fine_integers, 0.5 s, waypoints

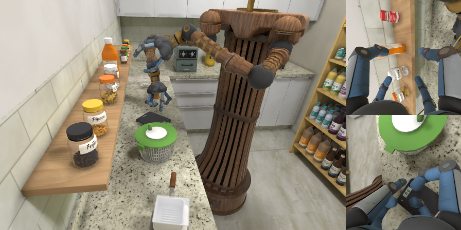R 552 -287 1096, 25 44 -86, -13 -87 -48, 15, tips 0 0 179, 34 0 132, 0 34 133, -34 0 132. L 656 -322 1432, 49 -70 -53, -80 -11 -59, 112, tips 0 66 179, 66 0 179, 0 -66 178, -66 0 179. Camera 1444 463 1738, -70 -51 -51, -60 80 3
55173,-28727,109650,-26333,2602,-2903,1454,0,21,17865,3430,17,13233,16,3435,13255,-3432,15,13211,65567,-32247,143188,17261,-20346,14764,11221,0,6593,17911,6575,-1,17915,2,-6588,17831,-6572,-21,17919

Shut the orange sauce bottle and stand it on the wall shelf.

done
